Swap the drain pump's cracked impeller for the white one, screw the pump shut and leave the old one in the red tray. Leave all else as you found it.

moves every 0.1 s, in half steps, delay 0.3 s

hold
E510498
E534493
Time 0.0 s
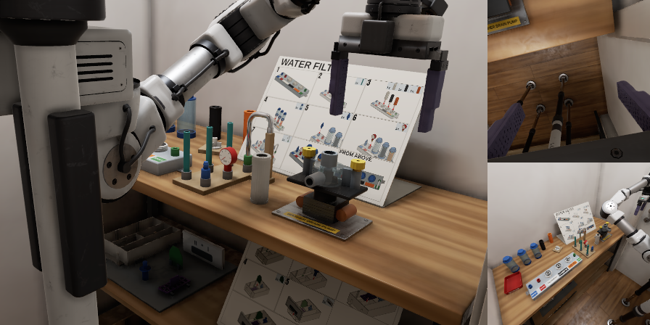C518 R546528395500600499576500435110e499504465

E565488
E586484
E588484
E566488
hold
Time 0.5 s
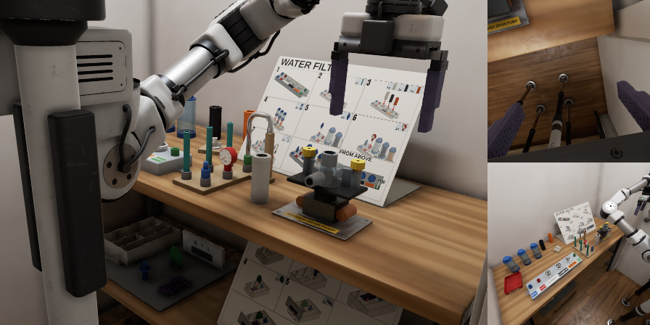C518 R546528395500600500576500435110e499504465

hold
hold
hold
hold
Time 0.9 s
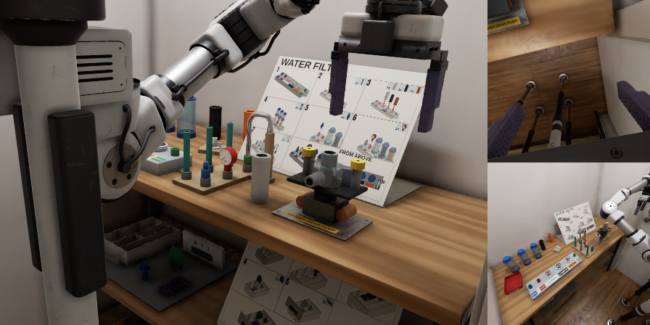C518 R546528395500600500576500435110e499504465

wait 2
B500502500
B501507500
B503514500
B504521500
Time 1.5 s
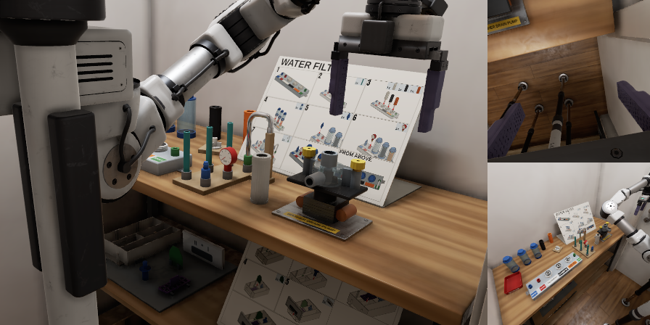C518 R546528395500600500576500435110e499504465

B505527500
B506532500
B507536500
B507540501
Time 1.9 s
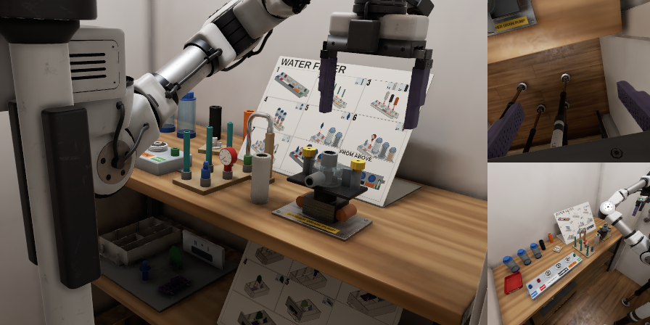C518 R541529401500600500576500435110e494504471

B507542501
B508543500
B508543500
B508542500
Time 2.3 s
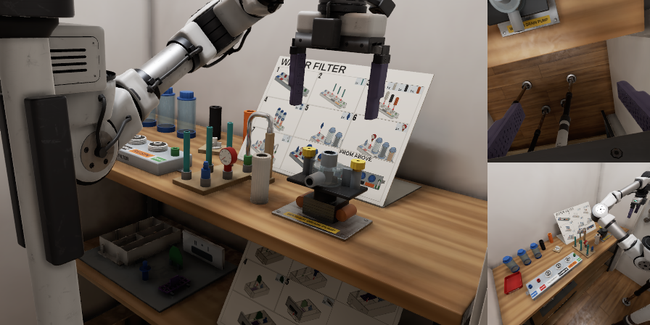C518 R531528413500600500576500435110e484504483

B507540500
B507537500
B506533500
B505527501
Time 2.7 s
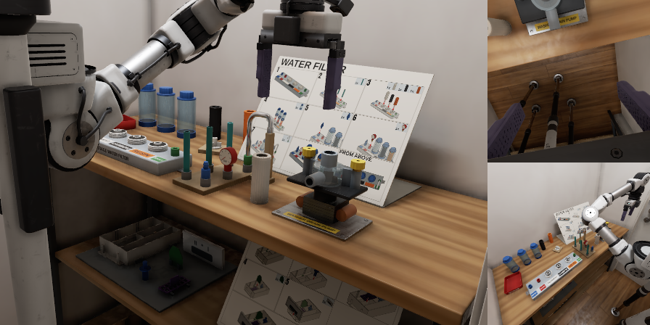C518 R521528425500600499576500435110e475504494

B504521500
B503515500
B501508500
hold
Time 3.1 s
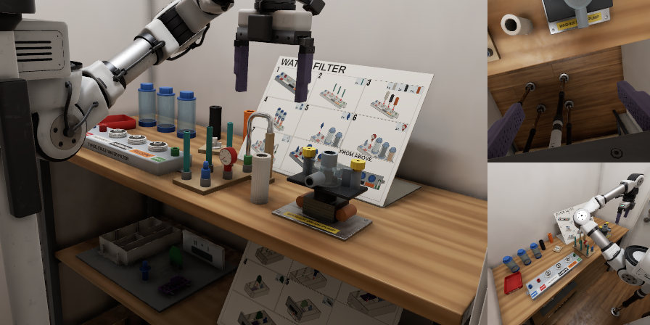C518 R512528436500600499576499435110e465504506

hold
hold
hold
hold
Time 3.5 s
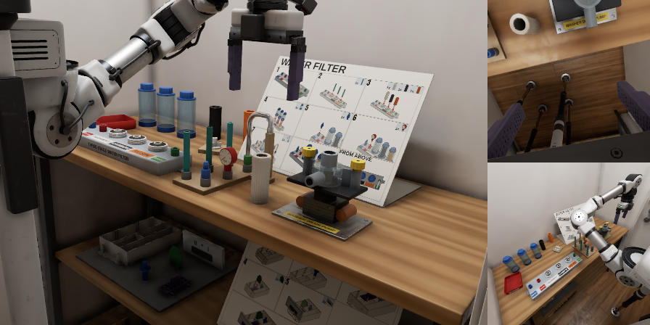C518 R511528438500600500576500435110e463504508

hold
R509500508500512500495
R518500521500526500480
R537500540500550500500e510524507
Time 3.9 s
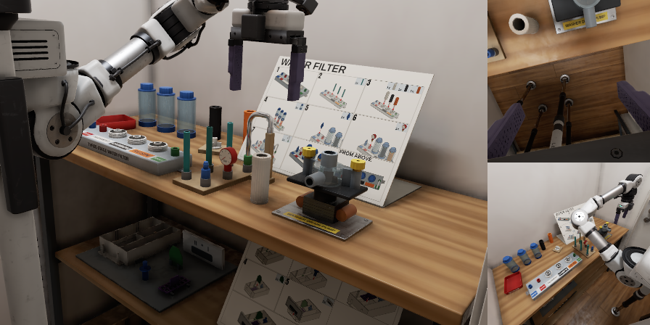C518 R511528438500600500576500435110e463504507

R552502556500570500464e500514507
R563506568500586500500e495504506
R566512571500590500472e498508507
R563526568500588500500e498508507
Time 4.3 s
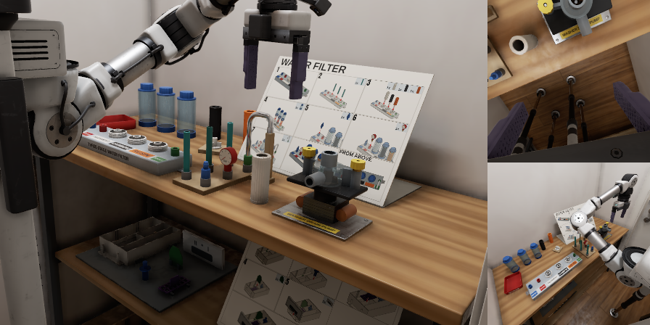C518 R516528443500600499558500418095e465507508

R558542561502580499495e500518510
R543560548502562499500e505534514
R528568531502540499500e503542518
R514560515500520500500e501534514
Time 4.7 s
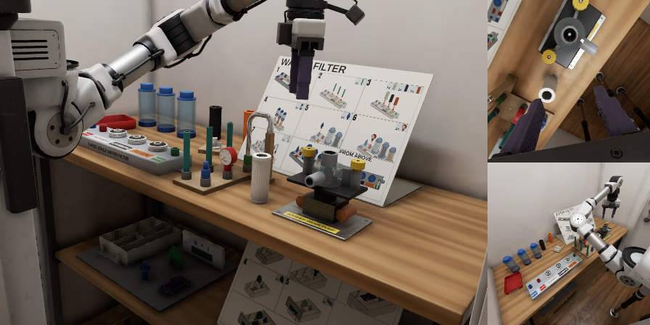C518 R529532457499600499501499400055e464509510

R505542504e498524511
R500522500
hold
hold
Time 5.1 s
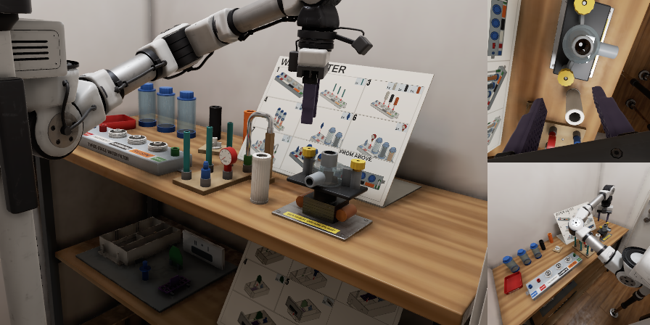C518 R534545463499600500475500403055e465517513

hold
R502508499502506499495
R503520500502516499483e495500504
R507538502500528500500e498512507
R508548504500536500481
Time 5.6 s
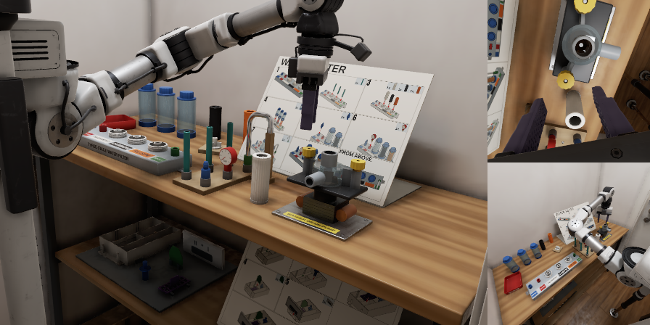C518 R534547463500600500474500403055e465518513

R507550500500530500500
R504542499500516500500
R500530500
R501522502500502500478
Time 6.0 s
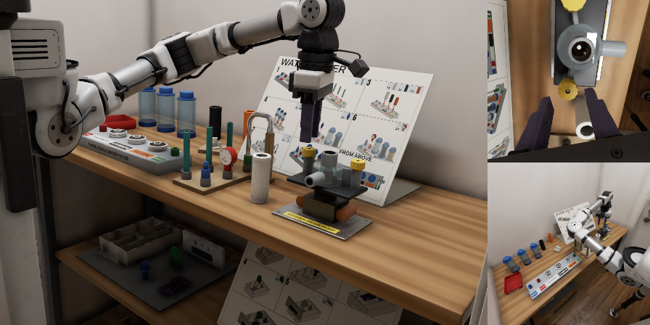C518 R535554463500600501456501410036e465521514

R500512500
R500506500
hold
hold
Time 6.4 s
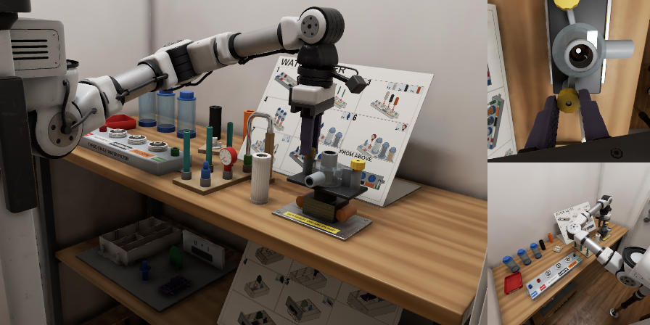C518 R536560463500600500452500412025e465525516

hold
R500508500500472500500
R500508500500442500500
R500508500500412500500
R500508500500394500500
R500508500500384500500
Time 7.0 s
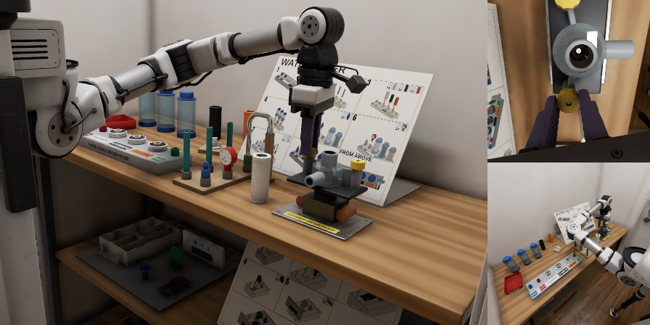C518 R536560463500600500463500407024e465524516

R500508500500382500500
R500508500500382500500
R500508500500382500500
R500508500500382500500
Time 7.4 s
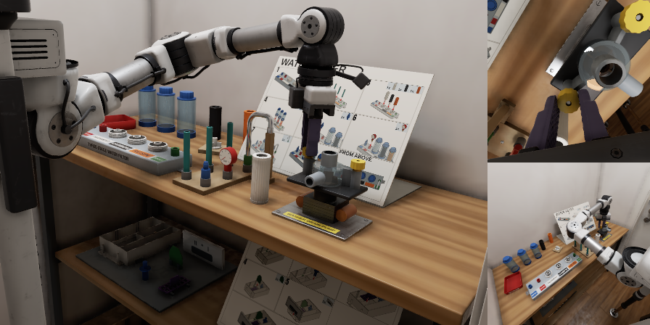C518 R536560463500600500524500403024e464520515

R500508500500382500500
R500508500502382499500e494492499
R500508500502382499500e497496500
R500508500500382500500e501510504
